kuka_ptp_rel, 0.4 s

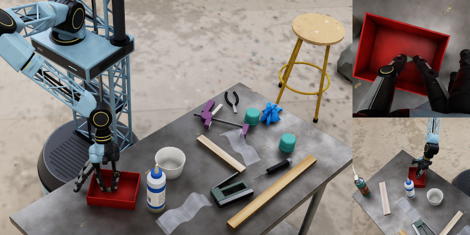R joints -14 62 59 115 76 -47 2, 445 587 39, 28 30 -91, 69 -72 -3, 14, tips 0 -23 188, 30 113 166, 0 14 189, -30 113 166. Torso joints 570. Camera 1259 1466 1553, -58 -41 -70, -61 79 4

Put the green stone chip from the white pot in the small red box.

GRIP(21.0)
SET_thumb({thumb_x 0.0, thumb_y -5.9, thumb_z 1.6})
SET_middle({middle_x 0.0, middle_y 5.2, middle_z 1.0})
